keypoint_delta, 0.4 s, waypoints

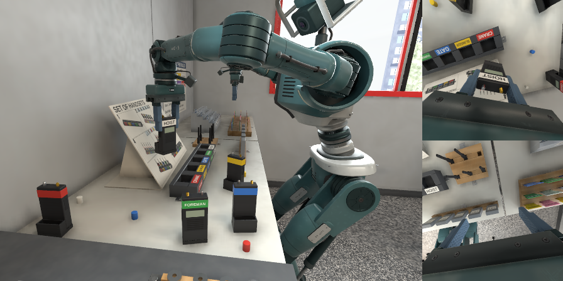R 130 94 1280, 1 100 0, 14 0 99, 110. L -131 138 685, 0 100 0, -63 0 -78, 54. Base. Camera 346, 0 26 97, 100 -2 0

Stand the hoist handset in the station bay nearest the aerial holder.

R500500500 L572510630523501502481500504
